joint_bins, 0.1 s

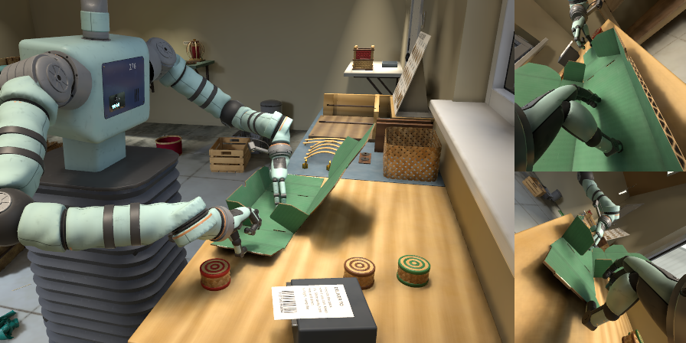R joints 24 55 -29 97 122 -47 -65, 482 -201 839, 33 36 -87, 21 87 44, 31, tips 14 9 91, 13 69 92, 5 36 63. L joints 43 36 -43 95 85 -72 -5, 476 65 814, 1 -2 -100, -32 95 -2, 76, tips 11 3 103, 18 -85 105, 3 -84 105. Torso joints 246. Base. Camera 702 -930 1279, -25 90 -35, 96 26 -2

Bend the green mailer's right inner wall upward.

135 129 124 126 134 121 136 92 128 128 128 128 128 128 128 128 128 128 128 128 128 128 128 128 191 129 128 128 128 128 128 128 128 128 128 128 128 128
